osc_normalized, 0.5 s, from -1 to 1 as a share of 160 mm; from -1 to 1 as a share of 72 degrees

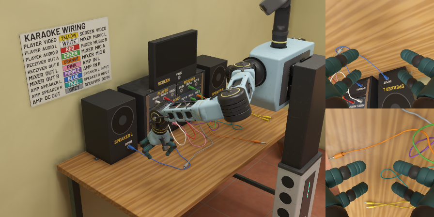R 325 -123 150, 0 -4 -100, 100 4 0, 34, tips 19 -25 110, 19 25 110, -19 25 109, -19 -26 110. L 290 486 192, 26 -16 -95, 50 87 -1, 57, tips 19 36 119, 19 -37 119, -19 -37 119, -19 37 119. Base. Camera -654 1480 1015, 61 -67 -41, -74 -67 -1

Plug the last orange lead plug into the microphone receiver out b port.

[-0.451, -0.132, -0.544, 0.018, -0.011, -0.669, 0.39, 0.000, 0.000, 0.000, 0.000, 0.000, 0.000, 0.000, 0.000, 0.000, 0.000, 0.000, 0.000, -0.002, -0.002, 0.001, 0.000, 0.000, 0.000, -0.02, 0.000, 0.000, 0.000, 0.000, 0.000, 0.000, 0.000, 0.000, 0.000, 0.000, 0.000, 0.000, 0.000, 0.000, 0.000]
